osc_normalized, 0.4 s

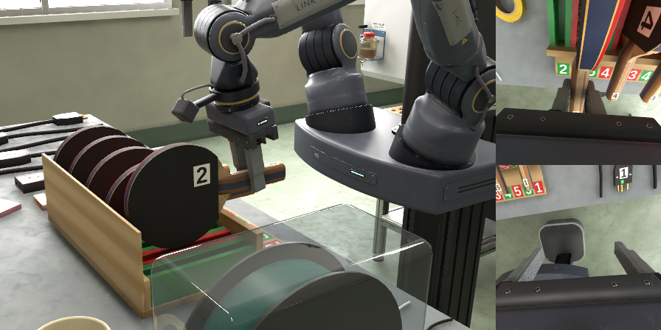R 395 -204 290, 0 0 -100, 0 -100 0, 110. L 533 224 134, -21 -2 -98, 6 -100 0, 23. Camera 994 971 460, -49 -81 -33, -86 52 1

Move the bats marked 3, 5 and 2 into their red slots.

[0.000, 0.000, 0.000, 0.000, 0.000, 0.000, -1.00, 0.011, 0.004, -0.133, 0.000, 0.000, 0.000, 1.00]
